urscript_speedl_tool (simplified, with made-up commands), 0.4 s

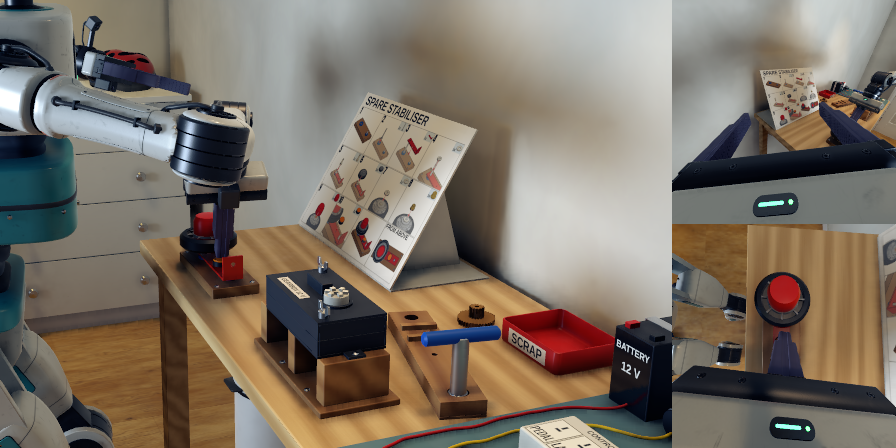R -184 504 1564, -10 91 40, 96 -1 27, 0. L -335 290 1979, 93 17 -34, -29 -24 -93, 128. Base. Camera 560, 0 28 96, 100 -2 0

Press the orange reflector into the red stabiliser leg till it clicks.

right: speedl(in_tool([-0.010, 0.001, 0.023, 0.00, 0.00, 0.00]), a=5)
right: rq_move(252)
left: speedl(in_tool([0.000, 0.000, 0.000, 0.00, 0.00, 0.00]), a=5)
left: rq_move(0)
set_base([0.000, 0.000, 0.000])
